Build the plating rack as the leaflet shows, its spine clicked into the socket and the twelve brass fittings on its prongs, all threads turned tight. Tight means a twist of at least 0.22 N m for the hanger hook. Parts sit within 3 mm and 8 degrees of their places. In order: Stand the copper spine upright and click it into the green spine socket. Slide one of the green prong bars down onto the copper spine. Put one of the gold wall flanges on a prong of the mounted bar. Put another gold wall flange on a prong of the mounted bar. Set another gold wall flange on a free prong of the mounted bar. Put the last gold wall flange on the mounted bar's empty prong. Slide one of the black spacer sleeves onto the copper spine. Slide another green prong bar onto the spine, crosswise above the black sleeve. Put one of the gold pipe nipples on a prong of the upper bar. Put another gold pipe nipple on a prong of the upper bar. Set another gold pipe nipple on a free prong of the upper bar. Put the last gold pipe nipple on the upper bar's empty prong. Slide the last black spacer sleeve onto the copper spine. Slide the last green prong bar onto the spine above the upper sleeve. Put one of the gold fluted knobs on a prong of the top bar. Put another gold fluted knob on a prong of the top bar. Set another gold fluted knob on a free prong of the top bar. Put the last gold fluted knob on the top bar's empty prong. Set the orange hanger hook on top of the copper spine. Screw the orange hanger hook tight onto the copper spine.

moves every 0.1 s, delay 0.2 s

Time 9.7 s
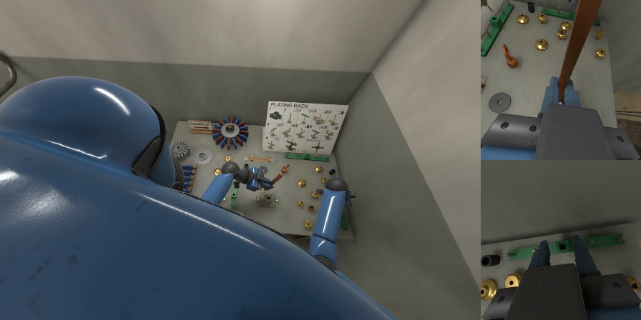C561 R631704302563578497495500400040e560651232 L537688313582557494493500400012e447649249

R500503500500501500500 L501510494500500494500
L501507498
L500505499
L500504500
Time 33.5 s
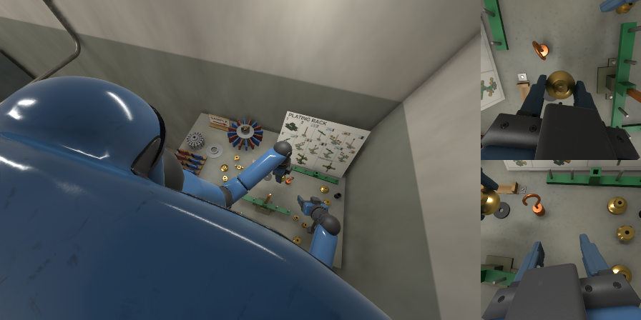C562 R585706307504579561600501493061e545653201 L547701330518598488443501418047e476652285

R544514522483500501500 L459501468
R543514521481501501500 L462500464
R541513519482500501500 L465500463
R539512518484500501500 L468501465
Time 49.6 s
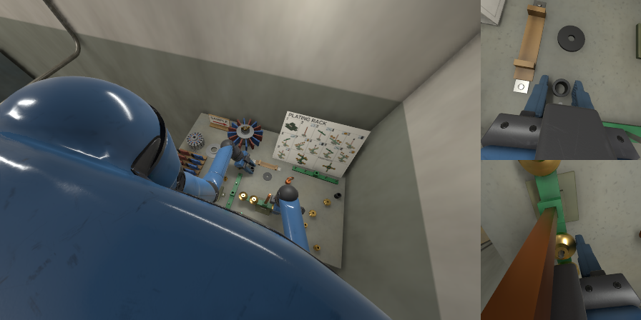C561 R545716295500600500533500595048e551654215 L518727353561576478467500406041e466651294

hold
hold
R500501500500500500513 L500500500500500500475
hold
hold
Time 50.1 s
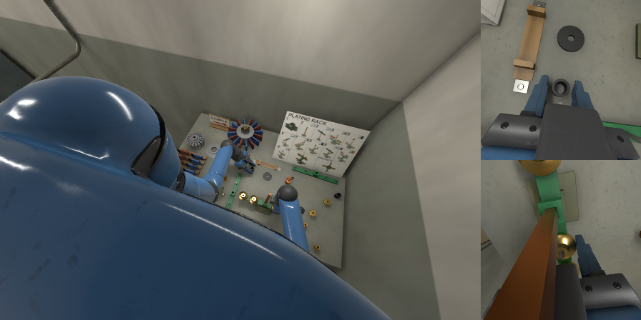C561 R545716295501600500532500595048e551654216 L518727353561576478467500406041e466651294

hold
hold
hold
R500498500 L500498500
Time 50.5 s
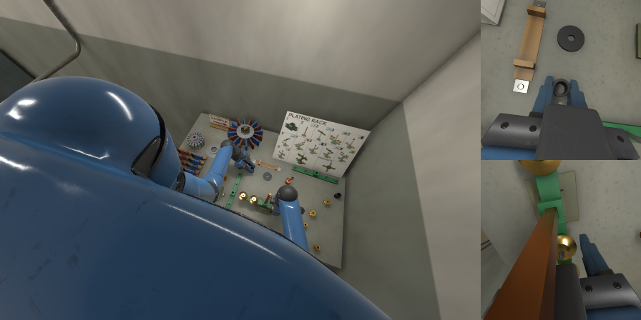C561 R545717295501600500532500595061e551654215 L518727353561576478467500406026e466651294

R500493500 L500493500
R501486500500502501500 L501485499
R504476498501507503500 L501472497
R508470497502511505500 L501460494
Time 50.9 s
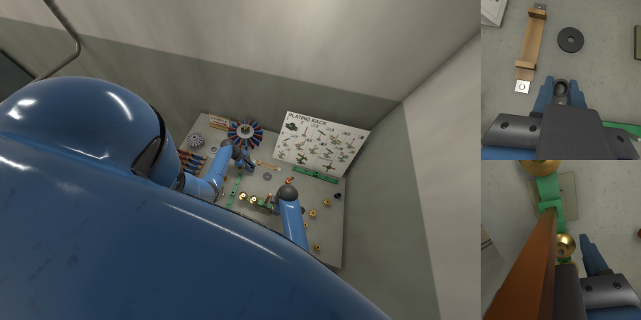C561 R545715295500600500533500594061e551654215 L518724353561576479467500406026e466652293

R516471495503515505500 L503453488
R524476495503517506500 L505450481
R528485501504517506500 L507452475
R530492509504517506500 L509456469
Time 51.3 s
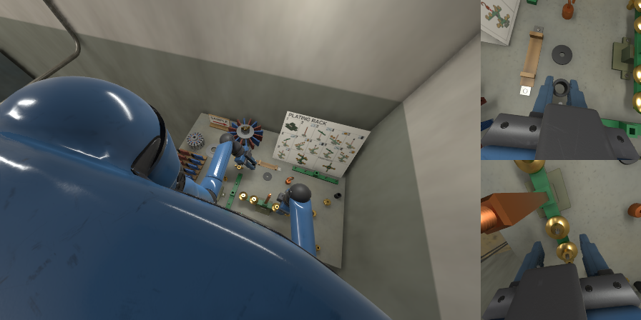C561 R550703294494600504550500587061e551654212 L519707350561577479467500406026e465653286

R529497516504517505500 L510460464
R526501521505517505500 L511464460
R524503523506517505500 L511468457500500499500
R523503523506517504500 L512470455
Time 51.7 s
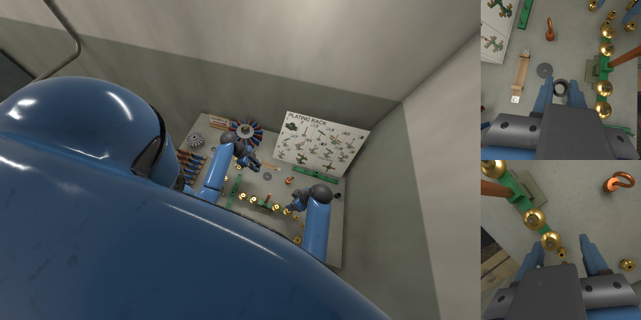C561 R564700300486598514573500569061e551654215 L523686334561577479467500406026e461654271

R522504523506517503500 L512470454
R522504524506517503500 L512471454
R522504524507517503500 L511472456
R523504524507517503500 L510475460
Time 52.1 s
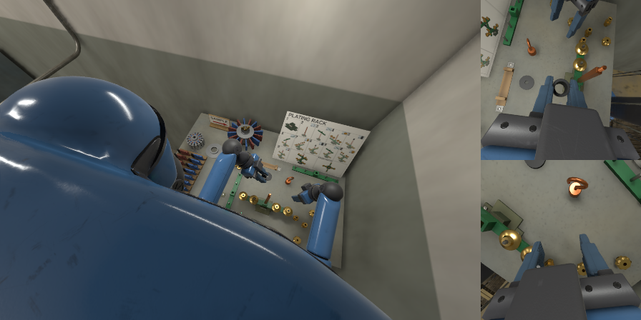C561 R573702309485596525586500550061e553654219 L528675317561577480468501405026e456653263

R523505524507517502500 L508485469
R523504524507517501500 L506494479
R523504523507517501500 L504500489
R524504524508517501500 L501504497
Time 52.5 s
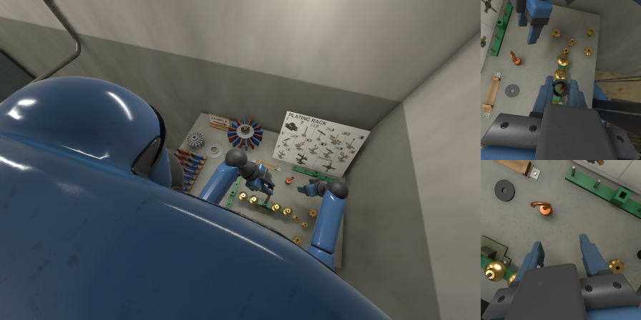C561 R583704319489592538596500526061e556653224 L532666301561577480467501405026e449652257

R525505525508517500500 L500506500
R526505525508517500500 L500505500
R526504525507517500500 L500503500
R527504526507517499500
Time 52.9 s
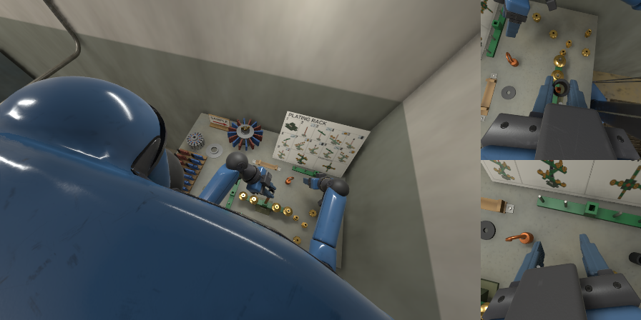C561 R595706332501586551600500497061e559652230 L532668299561576479467501406026e446651256

R527505526507516498500
R526506524507515498500
R520508519505512498500
R513509512503508498500
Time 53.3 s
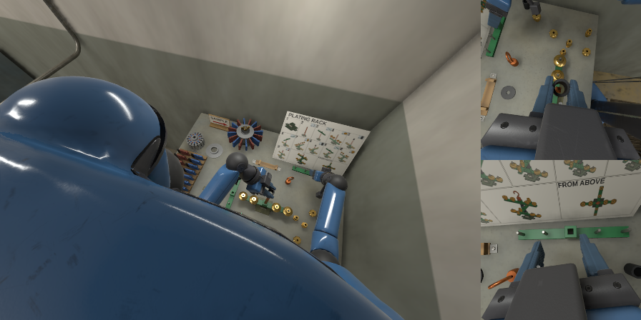C561 R606708342514581557597500476061e562650236 L532668299561576479467501406026e446651256

R506508505502504499500
R501506501501502500500
R500504499
R500503500
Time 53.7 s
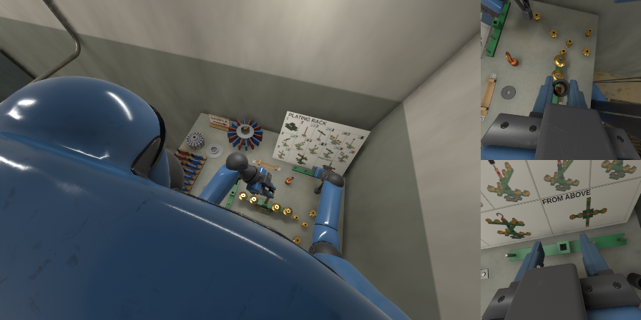C561 R611712346521578559594500466061e565648241 L532668299561576479467501406026e446651255

R500503500
hold
hold
hold
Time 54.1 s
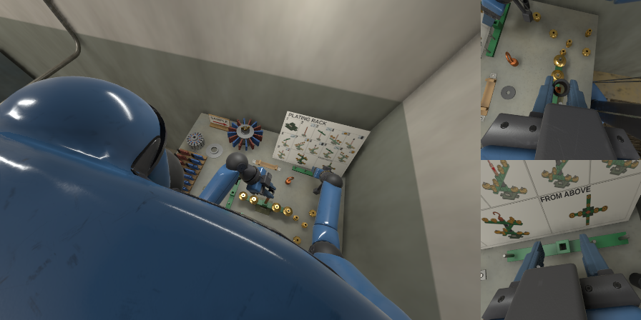C561 R611713346522578559594500465061e565648242 L532668299561576479467501406026e446651256

R500514499500500499480 L500505499499500500500
R500528499500501499500 L500511499498499499500
R499527500 L500517500
R500518500 L500522500
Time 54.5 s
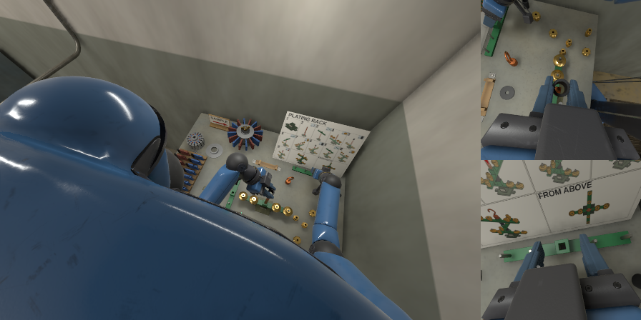C561 R611718346522578559594499465061e565648242 L532670299561576479467500405026e446651256

R500509500 L499531500
R500502499 L499539500
L500542499
L499542499501500500500
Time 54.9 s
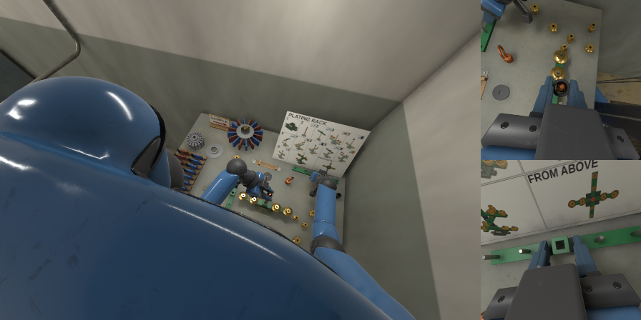C561 R611724346523578559593499464041e566646245 L532684299562575478468499405026e444650252

L499541500
L500540500
L499529500
L499516500
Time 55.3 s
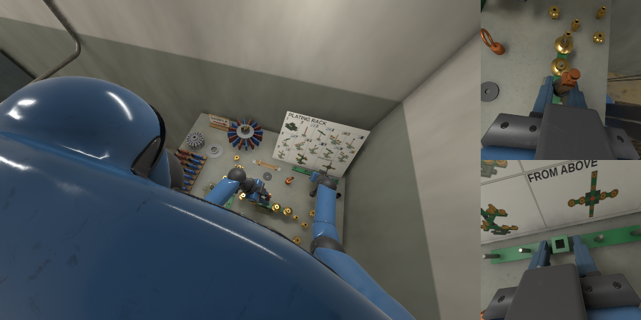C561 R611724346523578559593499464041e566646245 L532702299562575478468500405026e443650252

L500506500
hold
L500500500
hold
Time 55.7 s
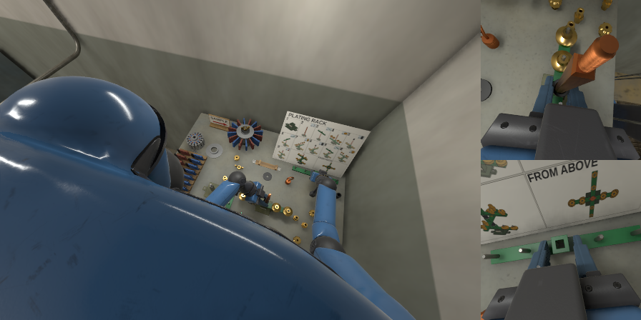C561 R611724346523578559593499464041e566646245 L532707299562575479468500405026e444650253

hold
hold
R500500500500500500475 L500500500500500500513
hold
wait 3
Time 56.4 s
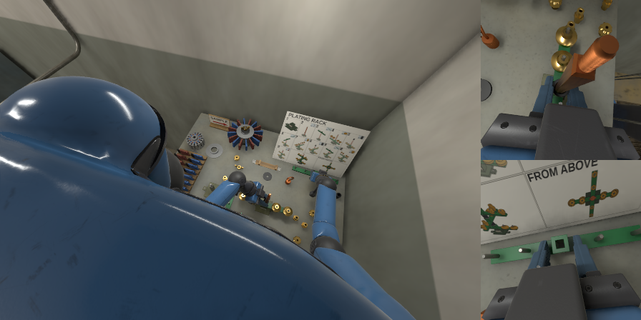C561 R611725346523578559593499464033e566646245 L532707299562575479468500405031e444650252

hold
R500496500 L500496500
R500490500 L500490500
R499479500501498500500 L499479500
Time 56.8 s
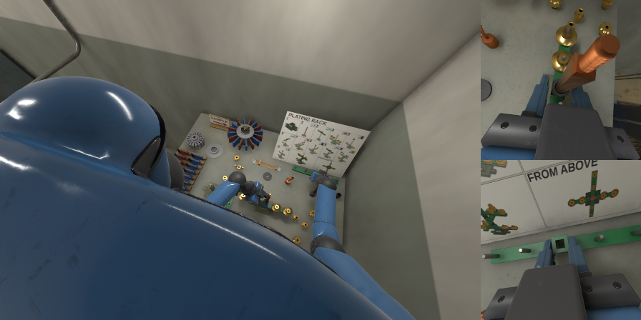C561 R611724346523578559593499464026e566647245 L532707299562575479468500405039e444650252

R496466498501495500500 L499466499
R492457493500491500500 L500456499
R487454488500486500500 L500449499
R482458483500483500500 L498448501
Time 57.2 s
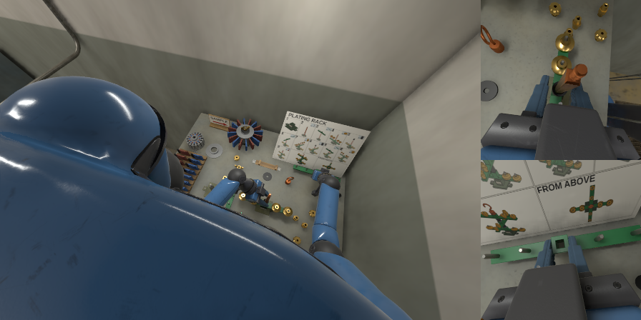C562 R610716345521578560595500468026e565648241 L532698299562575479468500405039e443649251

R478464478500482500500 L496450504
R475470475501482500500 L491460507
R473476473501482500500 L485475511
R472482472500481500500 L481491515
